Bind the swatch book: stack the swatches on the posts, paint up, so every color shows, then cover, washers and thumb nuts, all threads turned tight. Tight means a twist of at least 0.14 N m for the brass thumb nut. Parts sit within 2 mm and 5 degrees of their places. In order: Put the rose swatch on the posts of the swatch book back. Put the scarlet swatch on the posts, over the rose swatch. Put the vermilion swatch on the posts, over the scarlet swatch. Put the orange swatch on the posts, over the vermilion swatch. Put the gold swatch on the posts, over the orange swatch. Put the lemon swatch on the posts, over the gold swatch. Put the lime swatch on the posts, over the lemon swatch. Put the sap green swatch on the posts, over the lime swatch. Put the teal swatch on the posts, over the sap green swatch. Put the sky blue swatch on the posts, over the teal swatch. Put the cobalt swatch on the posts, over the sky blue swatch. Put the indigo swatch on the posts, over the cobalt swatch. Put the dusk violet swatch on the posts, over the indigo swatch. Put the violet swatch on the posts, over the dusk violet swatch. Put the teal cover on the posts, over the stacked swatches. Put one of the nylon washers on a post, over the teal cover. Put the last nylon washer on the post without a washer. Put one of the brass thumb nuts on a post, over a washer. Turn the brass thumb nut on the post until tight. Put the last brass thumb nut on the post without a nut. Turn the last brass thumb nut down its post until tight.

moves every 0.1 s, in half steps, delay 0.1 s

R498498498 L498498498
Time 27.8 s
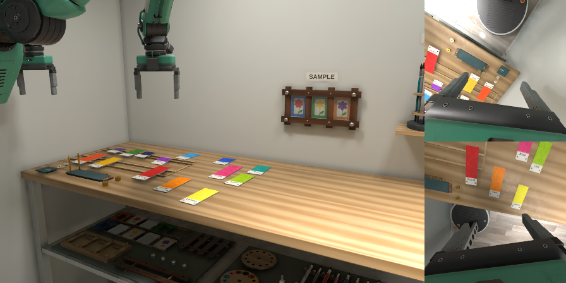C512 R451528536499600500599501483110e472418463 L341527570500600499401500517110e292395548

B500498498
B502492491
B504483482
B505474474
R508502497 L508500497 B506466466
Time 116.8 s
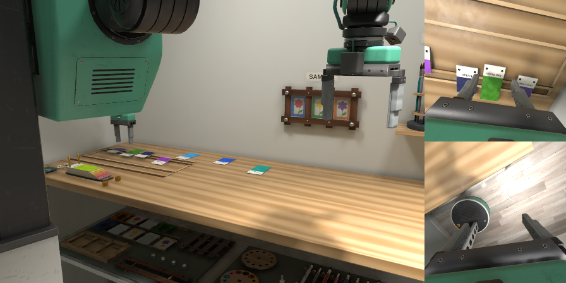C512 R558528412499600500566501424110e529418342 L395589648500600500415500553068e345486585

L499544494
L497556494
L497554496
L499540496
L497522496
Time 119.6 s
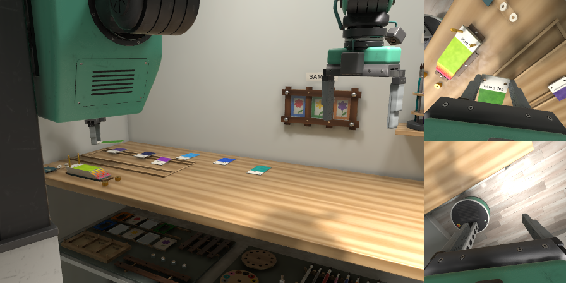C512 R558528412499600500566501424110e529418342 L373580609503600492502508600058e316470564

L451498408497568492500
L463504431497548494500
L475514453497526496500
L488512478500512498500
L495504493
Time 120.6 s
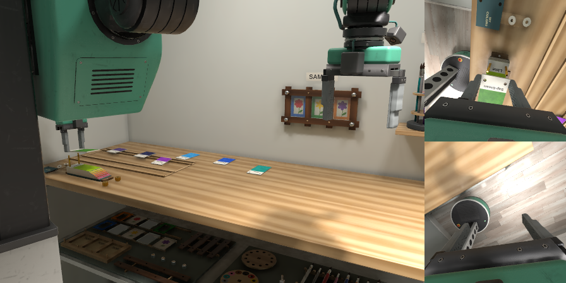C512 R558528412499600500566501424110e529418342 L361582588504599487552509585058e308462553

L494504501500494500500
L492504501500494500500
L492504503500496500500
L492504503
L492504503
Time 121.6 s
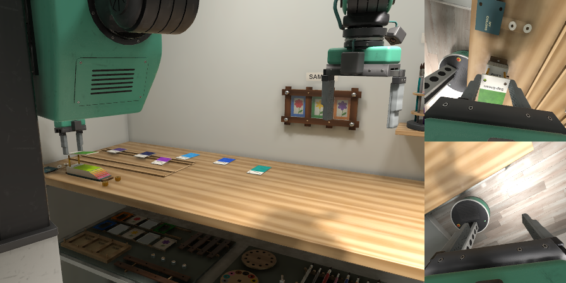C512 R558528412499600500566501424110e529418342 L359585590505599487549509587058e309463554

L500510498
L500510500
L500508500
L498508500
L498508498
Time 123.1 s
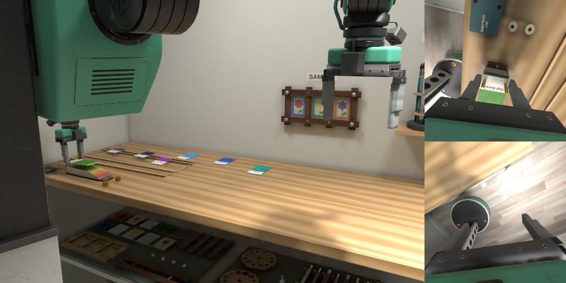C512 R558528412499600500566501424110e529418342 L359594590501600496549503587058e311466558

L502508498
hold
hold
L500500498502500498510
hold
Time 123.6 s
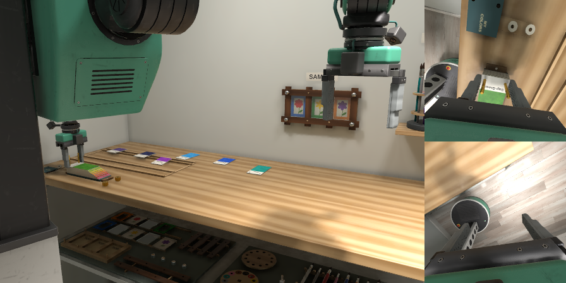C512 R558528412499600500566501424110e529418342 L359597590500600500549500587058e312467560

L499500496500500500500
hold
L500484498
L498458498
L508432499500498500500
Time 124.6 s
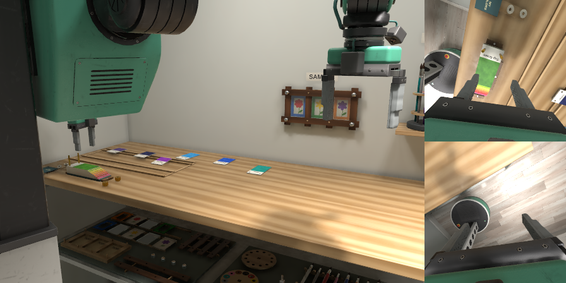C512 R558528412499600500566501424110e529418342 L375580588500600500536500593068e310464556

L626508493500468500500
L626506491500468500500
L624506491500468498500
L624506493500468498500
L624506493500468500500e597544564
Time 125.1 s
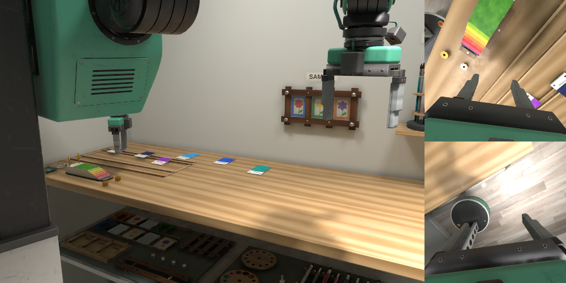C512 R558528412499600500566501424110e529418342 L409583587500600500507500600068e328478575

L626506493500468500500
L624506493500470498500
L624508491500470498500
L624506491500468498500
L622506491500468500500
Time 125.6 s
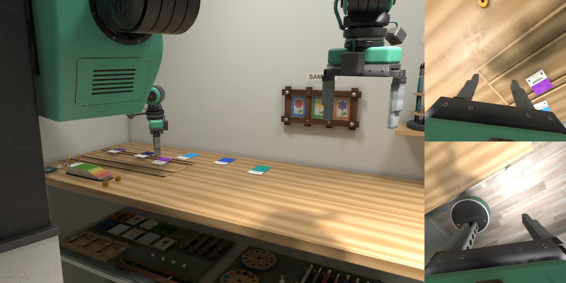C512 R559528412499600500566501424110e529418342 L444585584500600500477500597068e356490589

L622506493500468500500
L624506493500468498500e621528512
L622506493500468498500
L622504493500470498500
L622506493500470498500
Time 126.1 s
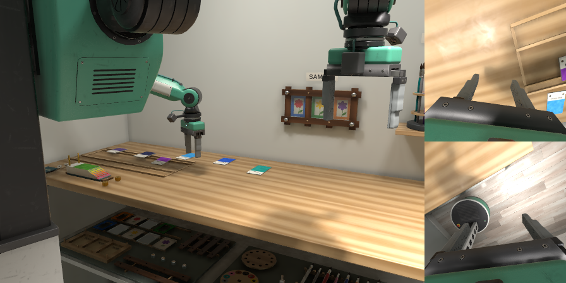C512 R559528412499600500566501424110e529418342 L478587582500600500449500586068e388500592

L622506493502468500500
L622506493502468500500
L622506493500470498500e622516463
L620506494500470498500
L617504496502470498500
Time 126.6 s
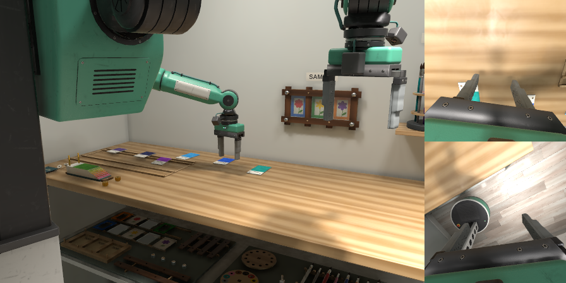C512 R559528412499600500566501424110e529418342 L512590580499600499426500567068e420506585

L599504497502474498500
L572502497502480498500
L540502500502488498500
L512500502
L498498502
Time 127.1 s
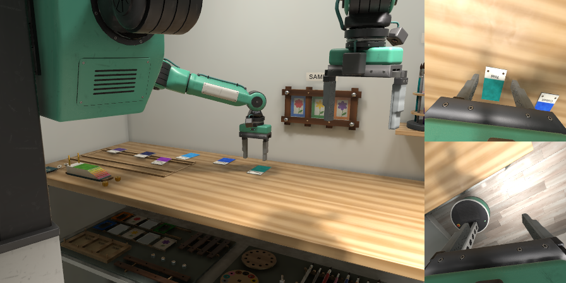C512 R559528412499600500566501424110e529418342 L533591578500600500415500552068e443509572

hold
L496498501500500500500
hold
L498510500
L498530502
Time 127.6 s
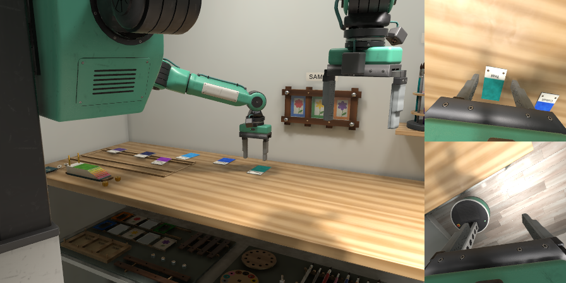C512 R559528412499600500566501424110e529418342 L533591579500600500415500552068e444509572

L496548503
L496558503
L496550503
L496532501
L496514501
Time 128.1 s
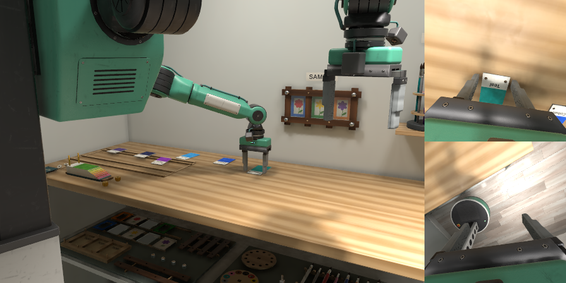C512 R559528412499600500566501424110e529418342 L533604579500600500415500552068e447515566

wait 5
L496498501
hold
hold
hold
L496498499500500500482
hold
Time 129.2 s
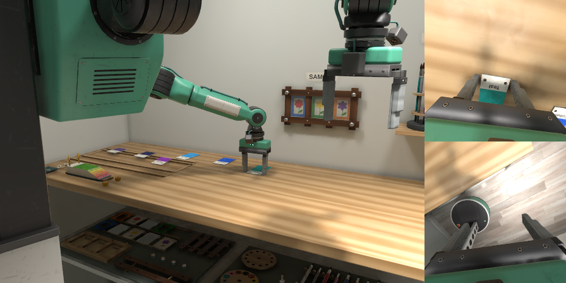C512 R559528412499600500566501424110e529418342 L533605579500600500415500552068e447516565

hold
hold
L496482501e503486506
L494456501500502500500
L472436502500508500490
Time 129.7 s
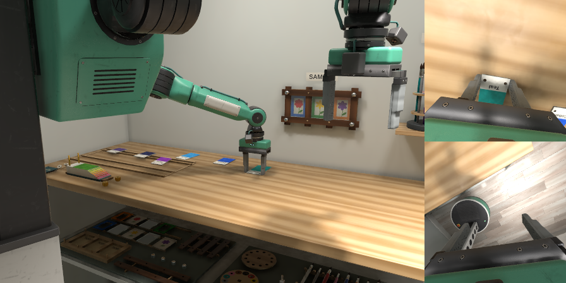C512 R559528412499600500566501424110e529418342 L533604579500600500415500552058e446515566

L432434502498518498500
L393448504496526499500
L373470505496530499500e381478565
L369484504498534498500e378482551
L369490504498534500500e379484539
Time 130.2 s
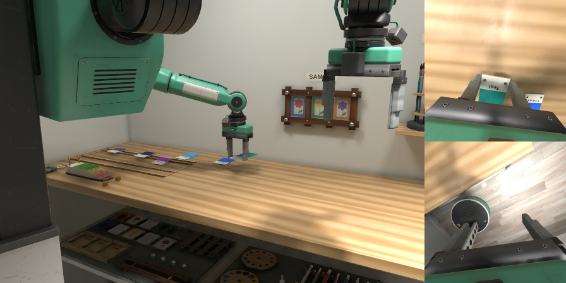C512 R558528412499600500566501424110e529418342 L513591580501600499426501567058e423508583

L369490504496534501500e381480530
L367490504496534499500e380476523
L365490505498536498500e377472515
L365492505498536498500e379474504
L365490505498534498500e380470496
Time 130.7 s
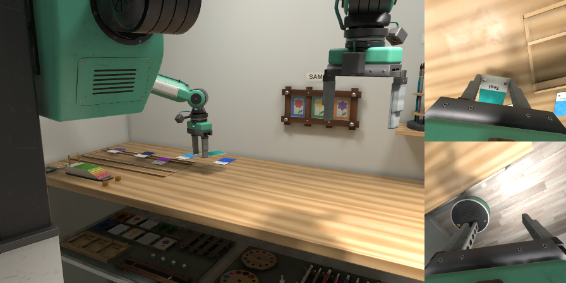C512 R559528412499600500566501424110e529418342 L478588582502600496451504587058e389501592

L367490504498534498500e385466489
L369492504498534498500
L369490504498534498500
L369488504498534498500
L369490502497534496500
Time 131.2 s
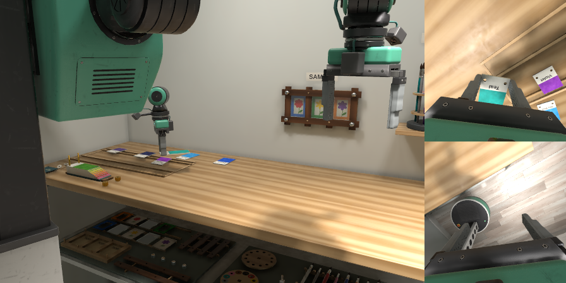C512 R558528412499600500566501424110e529418342 L442585584503600494482507598058e356492588

L369490502497534496500
L369490502500534498500
L369490504500534498500
L371490504499534496500
L371490504499534496500
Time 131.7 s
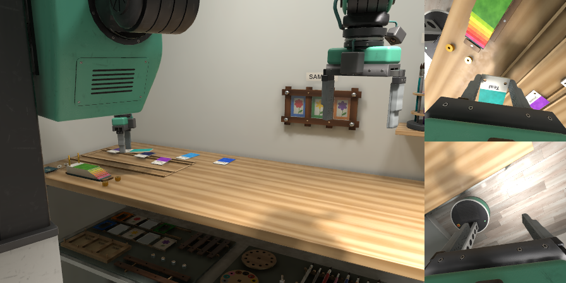C512 R558528412499600500566501424110e529418342 L407583586503600491514509599058e328478575

L369490502499534496500e435452433
L371488504497534496500
L375488503499534496500
L391496503500528498500
L423508502500518498500
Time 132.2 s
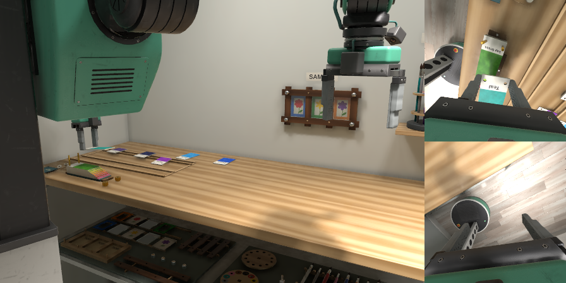C512 R558528412499600500566501424110e529418342 L372580588505599488544509589058e310464557

L456512501
L482506499
L496500499500502502500
hold
hold
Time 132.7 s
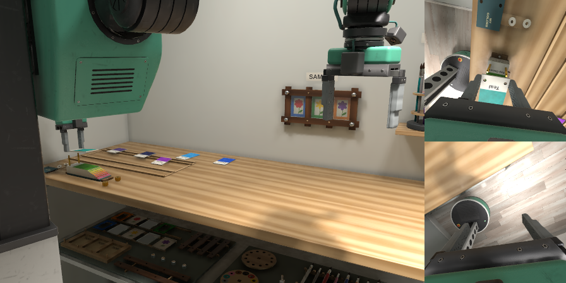C512 R558528412499600500566501424110e529418342 L361582588504599487552509585058e308462553

hold
hold
L502500498
L502500498500500498500
hold
hold
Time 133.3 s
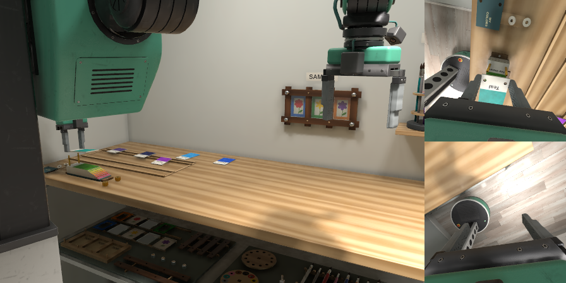C512 R558528412499600500566501424110e529418342 L361582588504599487552509585058e308462554

hold
L498498498
L494502501500498500500
L492504503
L492504501
L492504501
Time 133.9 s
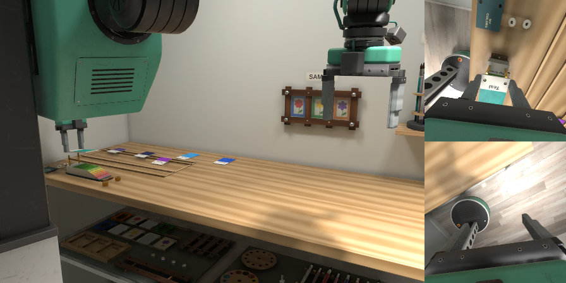C512 R558528412499600500566501424110e529418342 L360583589505599487551509585058e308462554

L492504501
L494504501
L496506501
L498508498
L500508498
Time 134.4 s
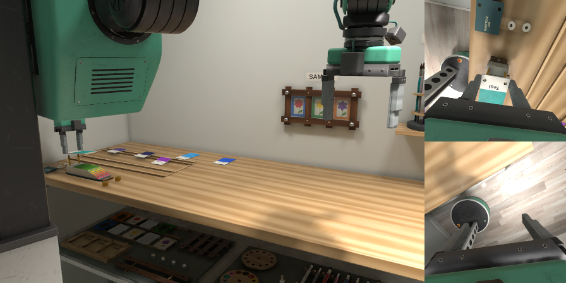C512 R558528412499600500566501424110e529418342 L359584590505599487551509585058e309462554

L500508498
L500510498
L500510498
L500510500
L498508500
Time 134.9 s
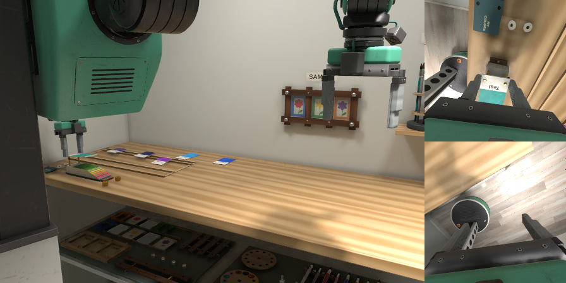C512 R558528412499600500566501424110e529418342 L359587590505599487551509585058e310463556

L498508500
L498508498
L498510498
L498510500
hold
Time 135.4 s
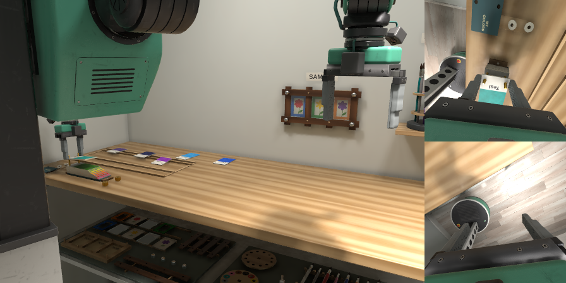C512 R558528412499600500566501424110e529418342 L359590590505599487551509585058e311464558

hold
L498514498513500506500e498506498
L498526498524500508500e500506502
L500524498519500505500e505506507
L499514496509500503500e505502507
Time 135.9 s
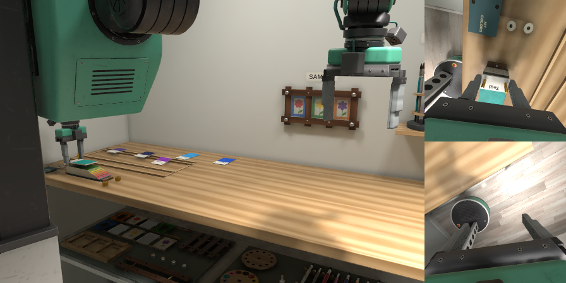C512 R558528412499600500566501424110e529418342 L359594590502600496551503586058e311466558

L500506498e505500507
Le503500504
hold
hold
L500498498500500500510
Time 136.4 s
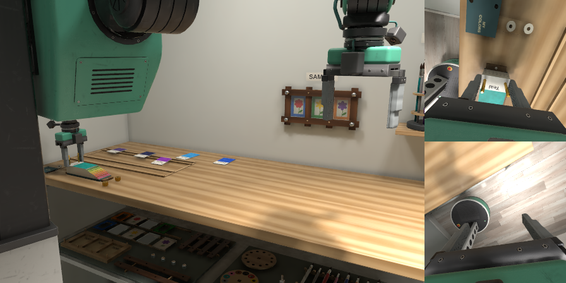C512 R558528412499600500566501424110e529418342 L359596590500600499551501586058e312466560

hold
hold
hold
L500494498
L500470498
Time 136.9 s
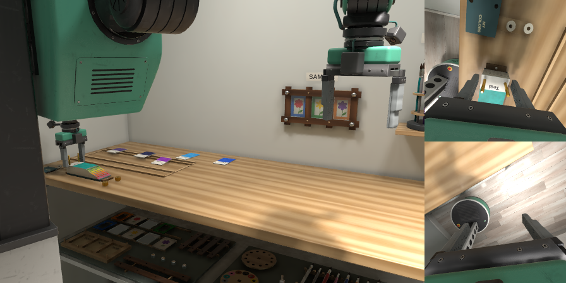C512 R558528412499600500566501424110e529418342 L359596590500600499551501586068e312466560

L502444500502498500500
L522426509502490500500
L550426523500478500500
L583456538498466500500
L607494550500458500500
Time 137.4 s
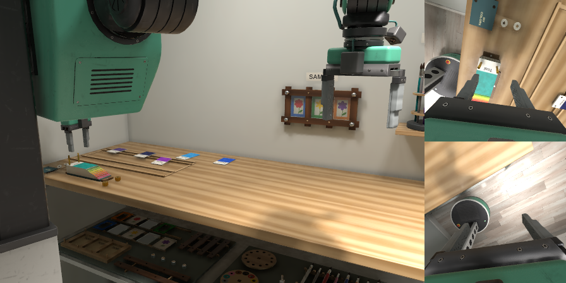C512 R558528412499600500566501424110e529418342 L366580593500600500541500591068e309462555

L618512559500454498500
L616514559500452498500
L614512555500452500500
L615510553500452500500
L615510553502452500500
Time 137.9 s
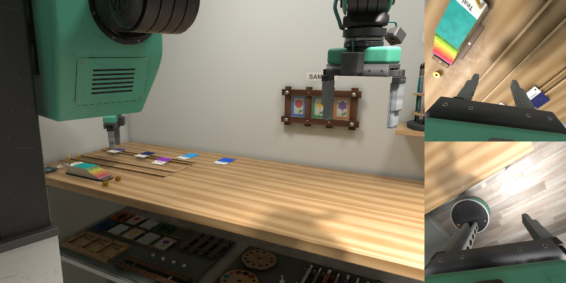C512 R558528412499600500566501424110e529418342 L398584609500600499498501600068e325477573

L616510555502454500500e596546558
L616510557500454498500e601536553
L616510557500452498500
L614510555502452500500
L613510553502454500500
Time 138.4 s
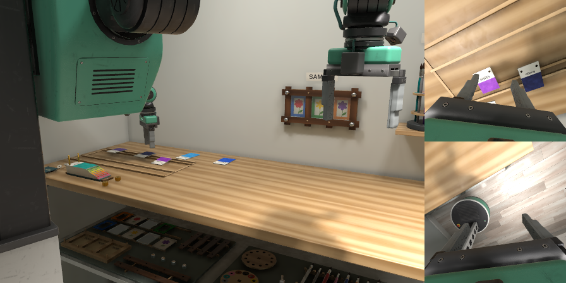C512 R559528412499600500566501424110e529418342 L430587624500600499455501589068e352489587

L611510552502454500500
L605510549502456500500e618530516
L581508540500466500500e601520509
L555504528500476500500
L524502512502488500500
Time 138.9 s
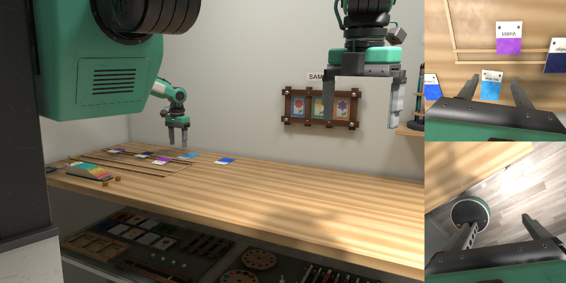C512 R559528412499600500566501424110e529418342 L458590636499600499425500566068e382497593

hold
L496498501
hold
hold
hold
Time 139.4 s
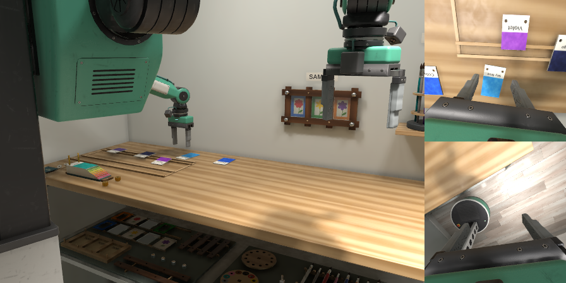C512 R558528412499600500566501424110e529418342 L460591637500600500423500563068e387499593

hold
L497520496
L497544496
L497556496
L500556498
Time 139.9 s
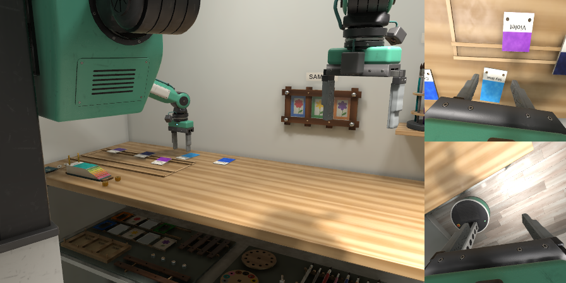C512 R558528412499600500566501424110e529418342 L460597637500600500423500563068e388501592

L500542498
L498524498
hold
L498500498
hold
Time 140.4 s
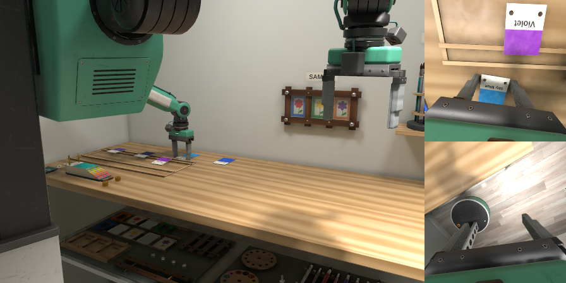C512 R558528412499600500566501424110e529418342 L460605637500600500423500564068e392507590

hold
L500498498500500500483
hold
hold
hold
L498494498
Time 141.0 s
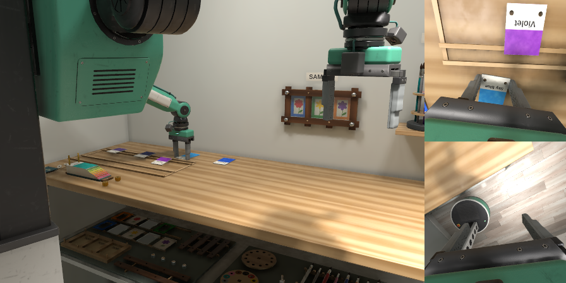C512 R559528412499600500566501424110e529418342 L460605637500600500423500563058e392507590

L498472498
L491446495500504498490e475468510
L462432479500516498500e439454511
L429434462498528498500e408452506
L405452450496540499500
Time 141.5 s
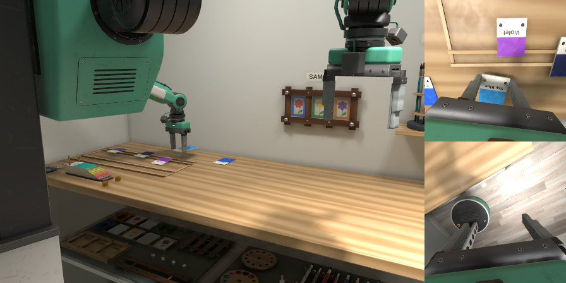C512 R559528412499600500566501425110e529418342 L455594634500600500428500569058e384500592

L390472444496546499500
L388484442496546499500
L388486440494548499500
L388486440495548497500
L388486440495548497500
